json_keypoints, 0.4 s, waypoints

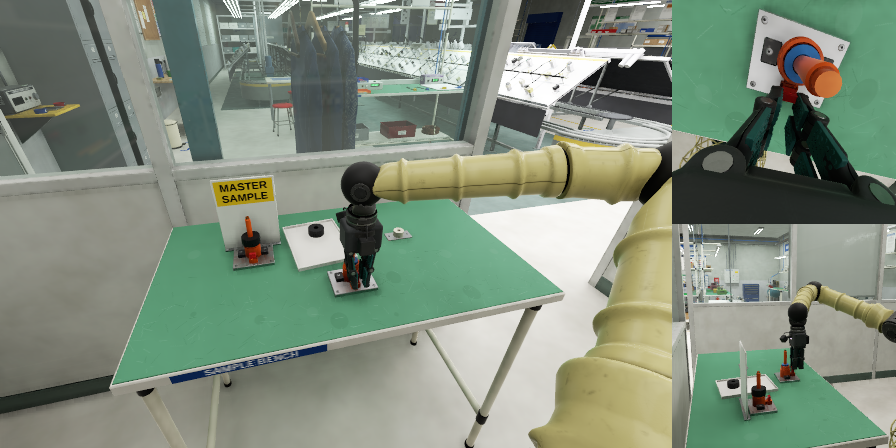R 552 -396 60, 1 0 -100, -34 -94 0, 15. Camera 125 -51 532, 71 -47 -52, -55 -83 0
{"arm": {"points": [551.8, -396.4, 179.6, 558.4, -379.7, 59.7, 546.5, -412.6, 59.5]}}

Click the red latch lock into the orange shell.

{"arm": {"points": [551.6, -396.1, 171.8, 556.8, -383.5, 51.9, 547.8, -408.4, 51.8]}}
